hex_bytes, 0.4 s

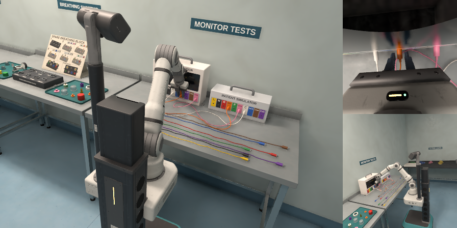R 114 678 1537, 18 91 38, 90 0 -43, 25. Base. Camera 1557, 3 47 88, 100 -7 0

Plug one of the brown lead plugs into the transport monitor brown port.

8078047388068007F3C66800800800
